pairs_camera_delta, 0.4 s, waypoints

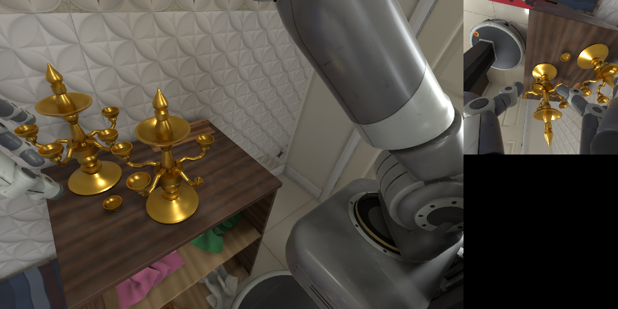R -290 25 337, 17 54 83, -71 -51 48, 60, tips 0 -43 175, 30 124 157, 0 41 178, -30 123 159. Base. Camera 571, 8 -77 -63

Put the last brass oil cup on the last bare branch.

position x=-25 y=+33 z=+95 rotation rx=+1.6 ry=-19.9 rz=-15.6 grip=+1 thumb thumb_x=+0 thumb_y=-1 thumb_z=+0 index index_x=+0 index_y=-1 index_z=+1 middle middle_x=+0 middle_y=+0 middle_z=+0 ring ring_x=+0 ring_y=+3 ring_z=-3 | base forward=+1 left=+0 turn_left=+0.0
